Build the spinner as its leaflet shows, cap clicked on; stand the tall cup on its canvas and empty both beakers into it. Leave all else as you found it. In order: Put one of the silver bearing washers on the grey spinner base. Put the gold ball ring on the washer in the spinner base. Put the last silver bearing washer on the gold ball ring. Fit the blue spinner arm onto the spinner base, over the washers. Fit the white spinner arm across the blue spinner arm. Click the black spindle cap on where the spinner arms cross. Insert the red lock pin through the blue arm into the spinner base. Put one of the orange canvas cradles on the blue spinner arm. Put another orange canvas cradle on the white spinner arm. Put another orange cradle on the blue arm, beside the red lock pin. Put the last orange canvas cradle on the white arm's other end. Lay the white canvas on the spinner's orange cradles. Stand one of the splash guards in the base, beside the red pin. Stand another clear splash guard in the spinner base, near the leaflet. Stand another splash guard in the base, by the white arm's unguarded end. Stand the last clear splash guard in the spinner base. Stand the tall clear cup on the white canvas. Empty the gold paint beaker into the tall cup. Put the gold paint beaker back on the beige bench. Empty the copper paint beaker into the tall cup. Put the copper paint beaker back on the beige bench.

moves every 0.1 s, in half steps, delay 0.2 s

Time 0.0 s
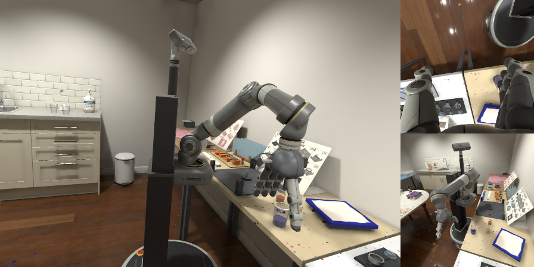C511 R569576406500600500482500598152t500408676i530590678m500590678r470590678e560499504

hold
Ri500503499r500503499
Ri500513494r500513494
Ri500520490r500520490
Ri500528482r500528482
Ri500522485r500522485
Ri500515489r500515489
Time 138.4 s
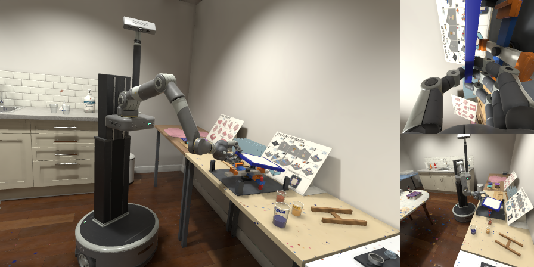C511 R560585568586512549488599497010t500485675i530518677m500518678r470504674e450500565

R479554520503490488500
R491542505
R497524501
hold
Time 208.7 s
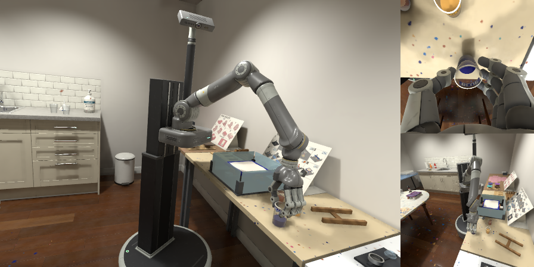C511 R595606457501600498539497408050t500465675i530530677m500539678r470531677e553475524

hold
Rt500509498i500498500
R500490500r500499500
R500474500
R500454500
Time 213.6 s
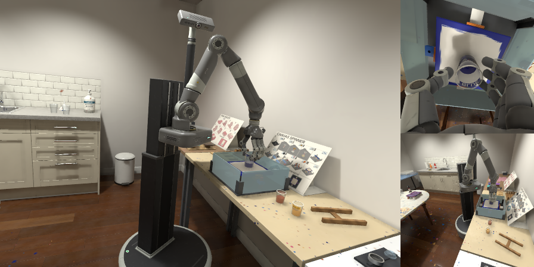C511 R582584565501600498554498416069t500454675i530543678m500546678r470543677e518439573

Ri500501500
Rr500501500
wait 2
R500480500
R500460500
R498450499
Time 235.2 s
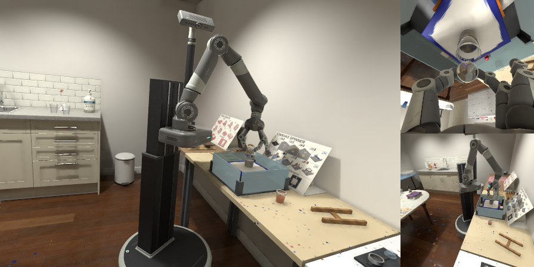C511 R580572558493596474593498464035t500469675i530600674m500528678r470594676e513438568

R502492479547502480500
R507496471544502481500
R521504448542506482500
R534510425539508483500
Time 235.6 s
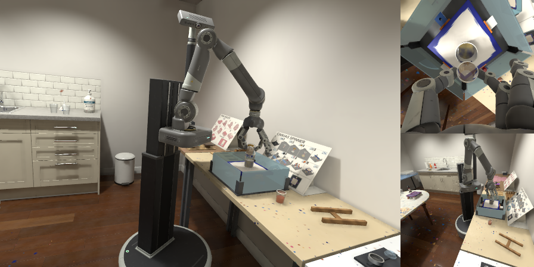C511 R581570553509599513592496461035t500469675i530600674m500528678r470594676e503435562

R547518405539508483500
R552522392539510483500
R555522384538510481500
R556522382536510480500
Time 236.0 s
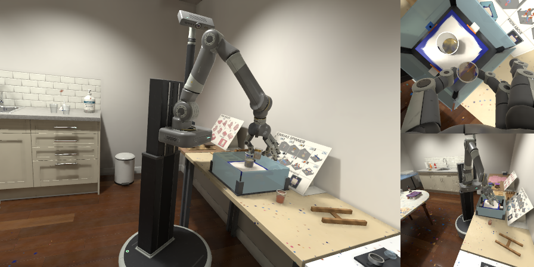C511 R590573536521591536589497455035t500469675i530600674m500528678r470594676e516440548

R555524384533512481500
R556524387531512482500
R556524387523510486500
R555522389514512491500
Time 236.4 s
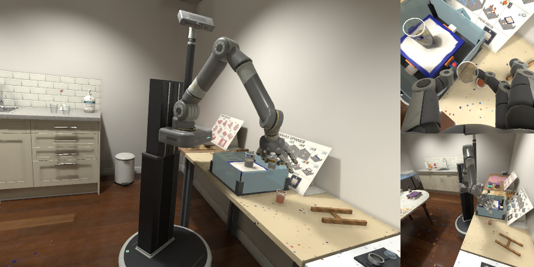C511 R603577511535576554585498448035t500469675i530600674m500528678r470594676e529455523

R556522391507512494500
R556524393501512496500
R549540410501510498500
R537560429500508500500e533576460
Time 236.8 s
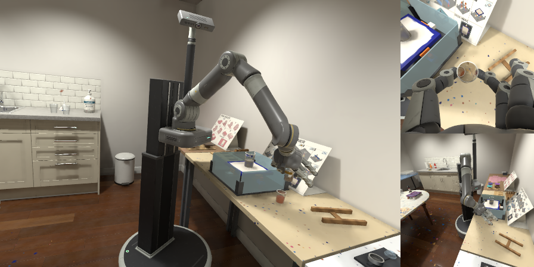C511 R615582487543571556581498441035t500469675i530600674m500528678r470594676e536471507

R523576458e530570469
R511586483e521562474
R503590497e515556478
R499584502e513548484
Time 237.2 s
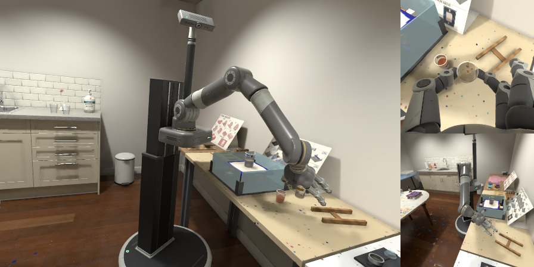C511 R621597477544571555579499439035t500469675i530600674m500528678r470594676e542487500

R499564502
R499540502
R499526502
R499518502
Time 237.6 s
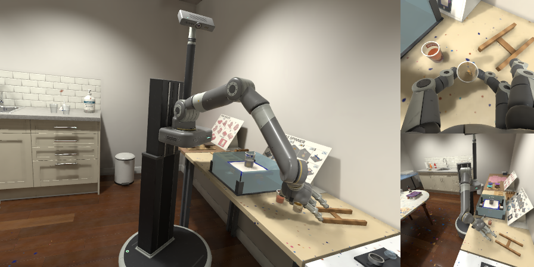C511 R621610477544571555579498439035t500469675i530600674m500528678r470594676e544496496

R500512500
R500504500t500512496i500499500m500483495
Rt500504499m500493499
Rt500499500i500501500m500501500
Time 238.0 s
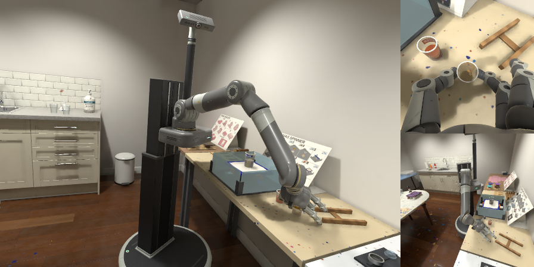C511 R621613477545571555579498438035t500470675i530600675m500528678r470594676e544498496

Rt500498500i500501500m500502500
Rt500497500m500503499
Rt500496500m500503500
Rt500491500i500511493m500508500r500514493
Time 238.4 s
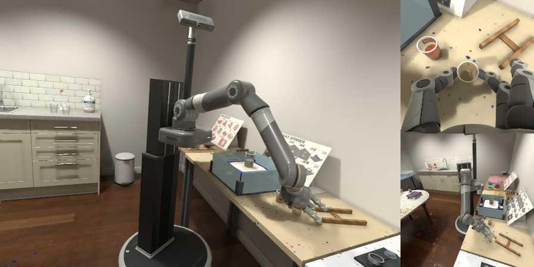C511 R621613477545571555579498438040t500467676i530601674m500531678r470594676e544498496

Rt500493500i500517488r500520489
Ri500518488r500520488
Ri500514490r500516489
Ri500509493r500512491
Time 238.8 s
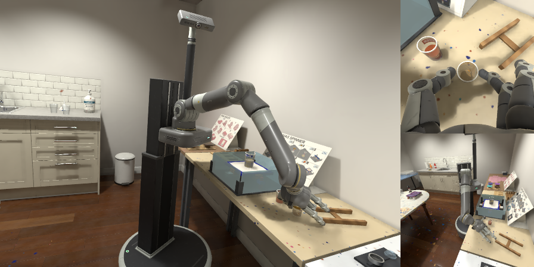C511 R621613477545571555579498438054t500460676i530615665m500538678r470611667e544498496

Ri500505496r500508493
Ri500503497r500505496
hold
Ri500502498
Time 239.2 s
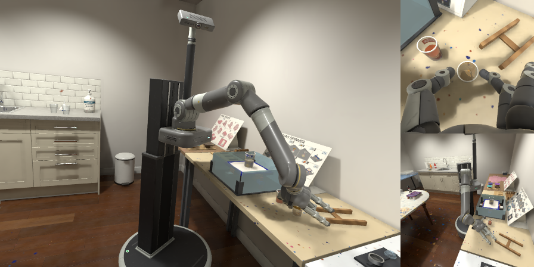C511 R621613477545571555579498438055t500460676i530623659m500538678r470623658e544498496

Ri500504496
hold
hold
Ri500505496
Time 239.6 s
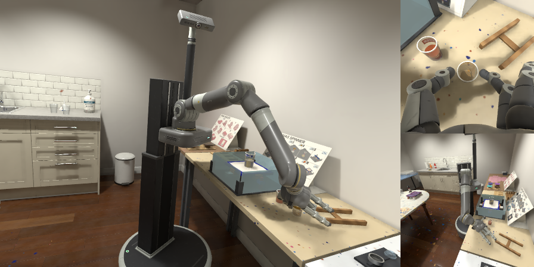C511 R621613477545571555579498438055t500460676i530622660m500538678r470625657e544498496

hold
Ri500503497
hold
hold
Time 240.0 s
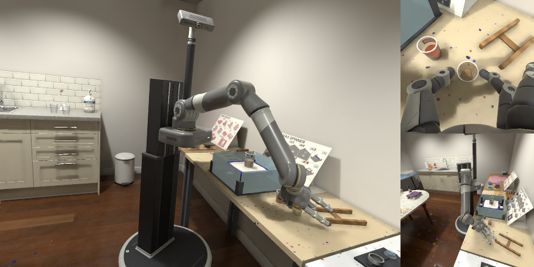C511 R621613477545571555579498438055t500460676i530625656m500538678r470625657e544498496

hold
hold
R500496500
R500474500
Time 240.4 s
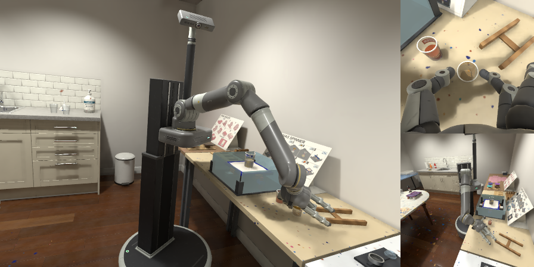C511 R621613477545571555579498438055t500460676i530625656m500538678r470625657e544498496

R499452502t500499500m500501500
R496442511498492499500
R494448526497478501500
R489468554497454503500t500499500
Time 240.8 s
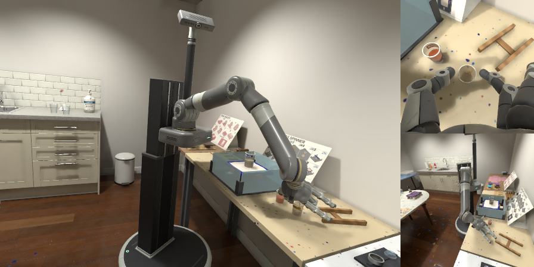C511 R620603478543571556581497442056t500459676i530625656m500539678r470625657e543491498

R483490581494432504500
R480498593499420502500
R479502591506420502500
R484512567507440503500
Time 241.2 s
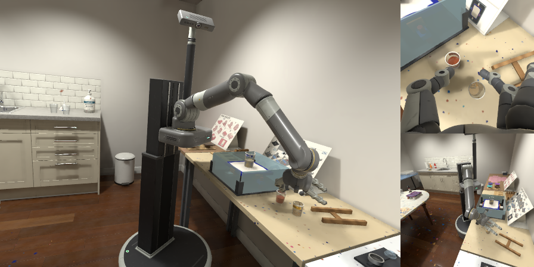C511 R616600493515573566598497481057t500459676i530625656m500539678r470625657e548491502

R490518541506464500500
R494514519504482500500
hold
hold
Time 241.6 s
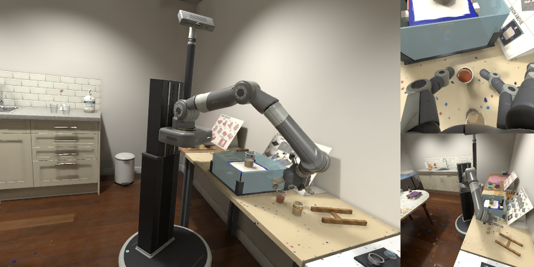C511 R613603504494571570599497512057t500459676i530625656m500539678r470625657e553497504

hold
hold
hold
hold
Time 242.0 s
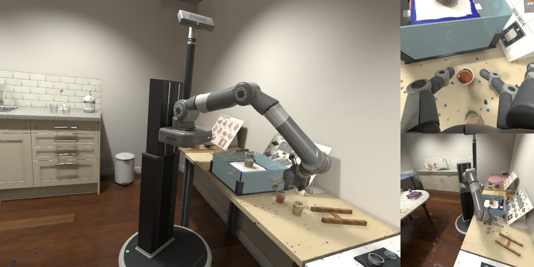C511 R613603504493571570599497512057t500459676i530625656m500539678r470625657e553498504

hold
hold
hold
hold
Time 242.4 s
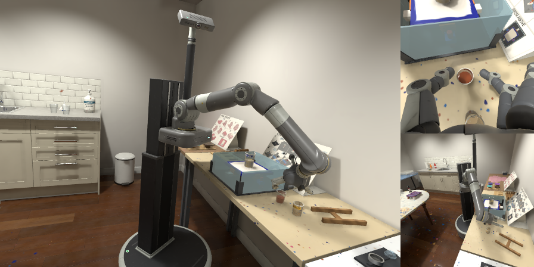C511 R613603504493571570599497512057t500459676i530625656m500539678r470625657e553498504

hold
hold
R498514499499500502500
R497528497
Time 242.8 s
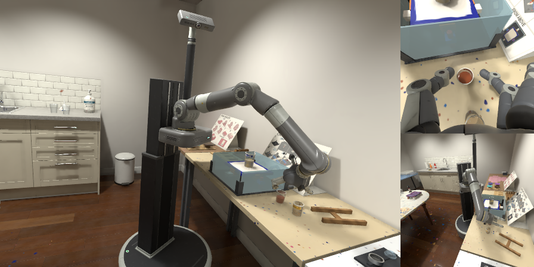C511 R613603504493571570599497512057t500459676i530625656m500539678r470625657e553498504

R497534497e511524500
R499534497500502500500
R500532500
R498528499
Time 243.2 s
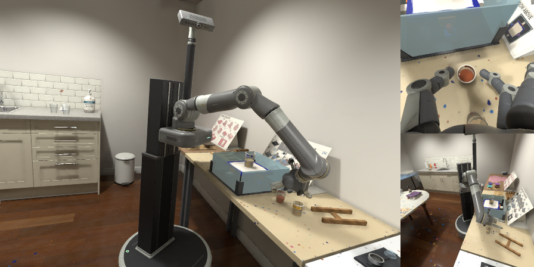C511 R613610503493571570599498511057t500459676i530625656m500539678r470625657e555503504

R500516500
hold
hold
Rt500504500m500496500
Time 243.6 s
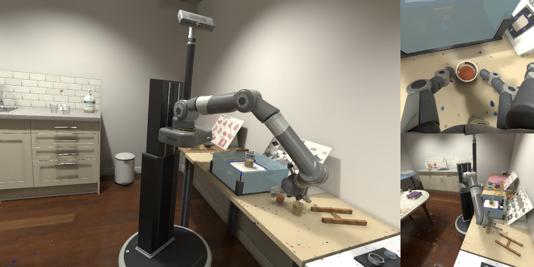C511 R613613503493571570599498511057t500459676i530625656m500539678r470625657e555505503

Rt500512500m500488500
Rm500488500
Rt500511500m500489500
Rt500503500i500498502m500495499
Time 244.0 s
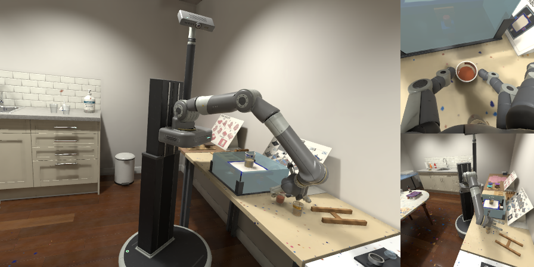C511 R613613503493571570599498511039t500468676i530625656m500530678r470625657e555505503

Rt500507498i500493506m500487496r500496503
Rt500512496i500493506m500479492r500492506
Rt500513495i500492506m500479492r500492507
Rt500515496i500492506m500477493r500492506
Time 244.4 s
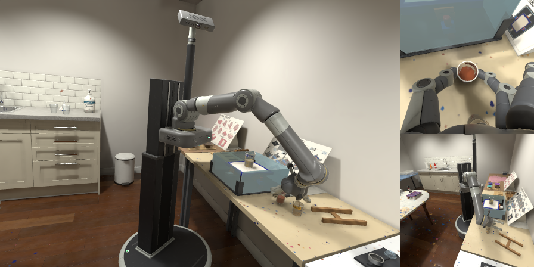C511 R613613503493571570599498511036t500469676i530620661m500528678r470620661e555505503

Ri500492506m500478493r500492506
Ri500492505r500492506
Ri500492505r500497502
Ri500492505
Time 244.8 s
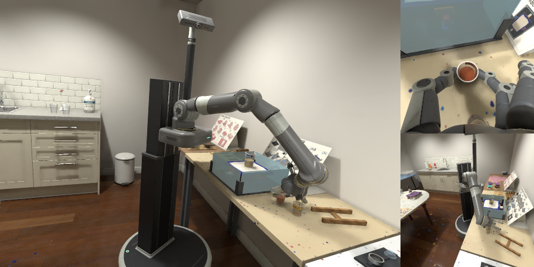C511 R613613503493571570599498511035t500470675i530611667m500528678r470607671e555505503

Ri500492505
Ri500492505r500499501
Ri500493504r500497502
hold
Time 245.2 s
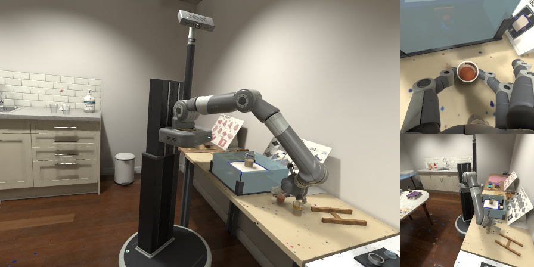C511 R613613503493571570599498511035t500470676i530602673m500528678r470608670e555505503

Rr500499500
hold
Ri500499500r500499500
Rr500496502
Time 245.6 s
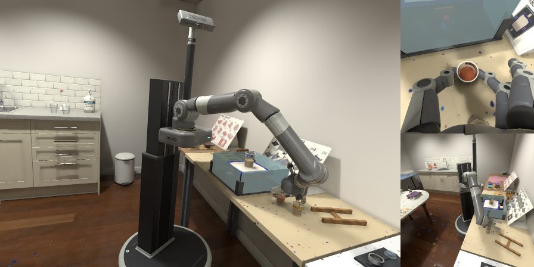C511 R613613503493571570599498511035t500470676i530597676m500528678r470605672e555505503

Ri500499500r500494503
Ri500498501
Rr500495502
hold
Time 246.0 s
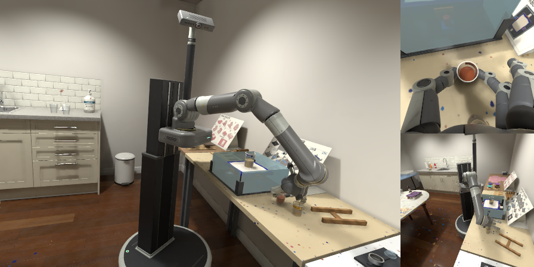C511 R613613503493571570599498511035t500470676i530596676m500528678r470600674e555505503

Rr500496502
hold
R500492500
R500476500
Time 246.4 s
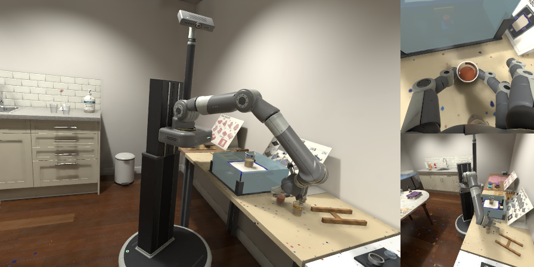C511 R613613503493571570599498511035t500470676i530595677m500528678r470596676e555505503

R500456500
R500438500
R498424499
R497410501
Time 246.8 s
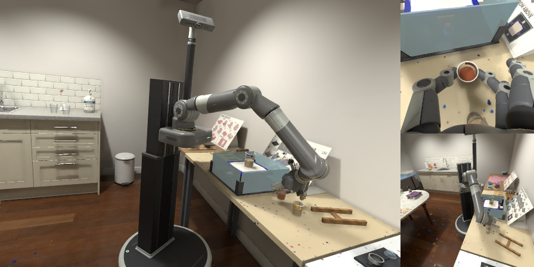C511 R613605503494571570599498511035t500470676i530595677m500528678r470595676e554499505

R494404509
R487408523502502501500
R474426543501506503500
R461454566501510503500
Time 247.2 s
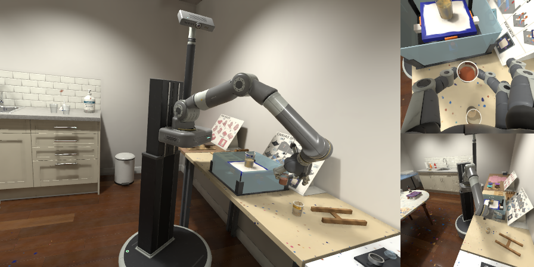C511 R611585505494571570599498510035t500470676i530595677m500528678r470595676e548484508

R450472581500510500500e463414554
R449476585496510500500
R449474585489512500500
R449474585483512500500
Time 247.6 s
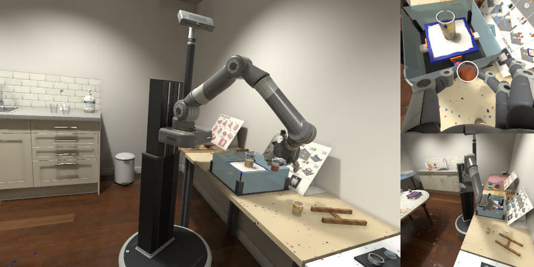C511 R602577522500572569600498502035t500470676i530595677m500528678r470595676e540465520

R447474584476512501500
R448474587473512502500
R452474582475510503500
R456476573478508502500
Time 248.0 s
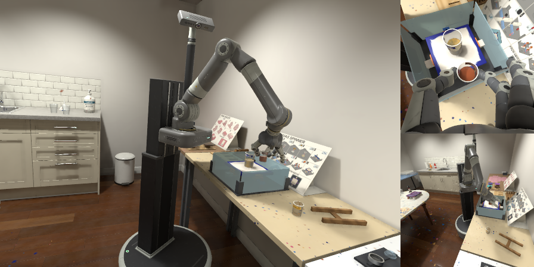C511 R590572540506583556600498492035t500470676i530595677m500528678r470595676e525446539

R466482558481508503500
R476488544486506503500
R485492526493502501500
R494496510
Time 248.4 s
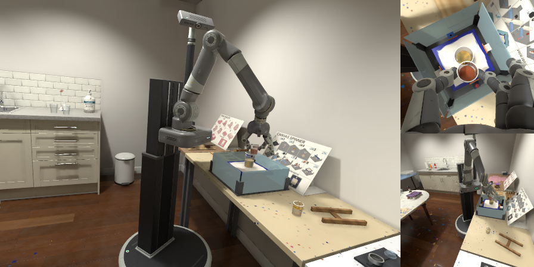C511 R582568553508590543599497486035t500470676i530594677m500528678r470595676e511438553

hold
hold
hold
hold
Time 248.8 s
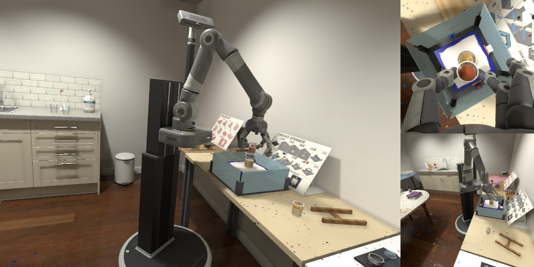C511 R582568554508590542599498486035t500470676i530595677m500528678r470595676e510437554

hold
hold
hold
hold
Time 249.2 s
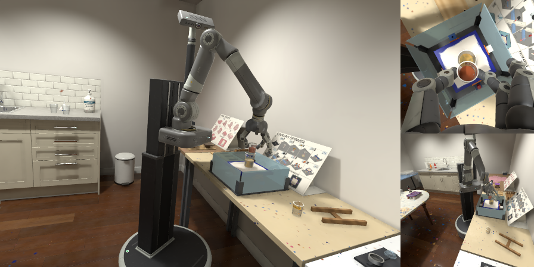C511 R581568554508590542599498486035t500470676i530595677m500528678r470595676e510437554

hold
hold
hold
hold
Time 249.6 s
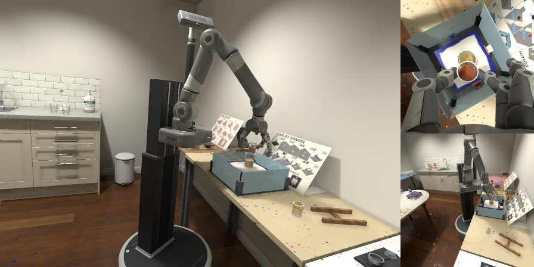C511 R581568554508590542599498486035t500470676i530595677m500528678r470595676e510437554

hold
hold
hold
hold
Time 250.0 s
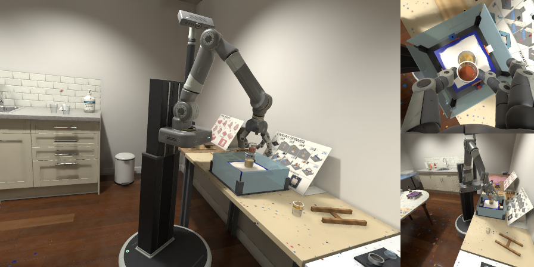C511 R581568554508590542599498486035t500470676i530595677m500528678r470595676e510437554

hold
hold
hold
hold
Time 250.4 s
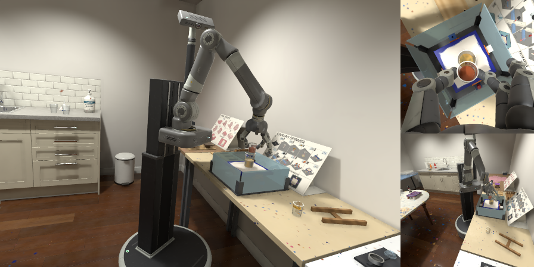C511 R581568554508590542599498486035t500470676i530595677m500528678r470595676e510437554

hold
hold
hold
hold
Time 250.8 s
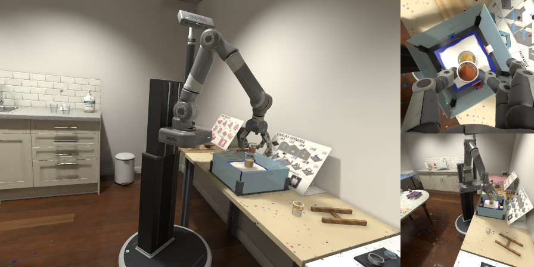C511 R581568554508590542599498486035t500470676i530595677m500528678r470595676e510437554

hold
hold
hold
hold
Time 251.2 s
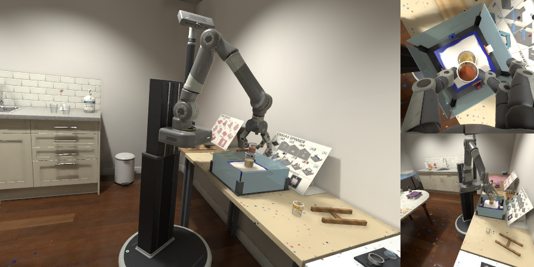C511 R581568554508590542599498486035t500470676i530595677m500528678r470595676e510437554

R499504504484500502500
R500508506469500503500
R500510511464500503500
R501510509464500505500
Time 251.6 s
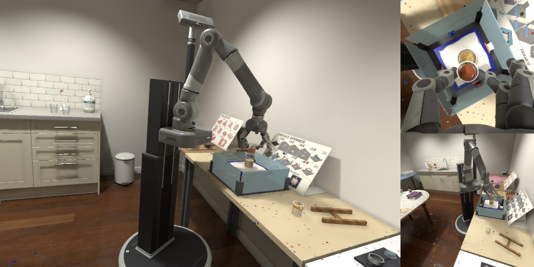C511 R581569555507595532599497487035t500470676i530595677m500528678r470595676e508437557

R502510505464500505500
R501508507464500503500
R501506509464500503500
R501504509464500505500
